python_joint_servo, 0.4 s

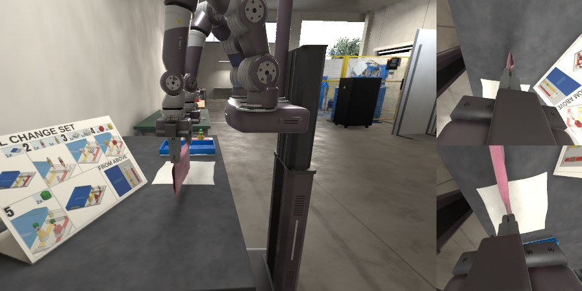R joints -45 29 21 112 0 18 -42, 304 54 1005, 1 1 -100, 100 -4 1, 3. L joints 16 17 31 124 0 8 71, 316 264 1007, 1 0 -100, 100 -4 1, 3. Torso joints 837. Base. Camera 191 876 1236, -1 -96 -29, -100 1 1
right.servo_j([-0.786, 0.505, 0.365, 1.949, -0.002, 0.311, -0.739])
right.gripper.move(0.003)
left.servo_j([0.282, 0.290, 0.537, 2.159, 0.002, 0.142, 1.246])
left.gripper.move(0.003)
torso.move(0.837)
base.move(0.000, 0.000, 0.000)

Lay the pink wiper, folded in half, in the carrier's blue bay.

right.servo_j([-0.795, 0.514, 0.361, 1.937, -0.008, 0.320, -0.725])
right.gripper.move(0.005)
left.servo_j([0.297, 0.297, 0.538, 2.152, 0.020, 0.144, 1.215])
left.gripper.move(0.006)
base.move(-0.022, -0.101, -0.111)
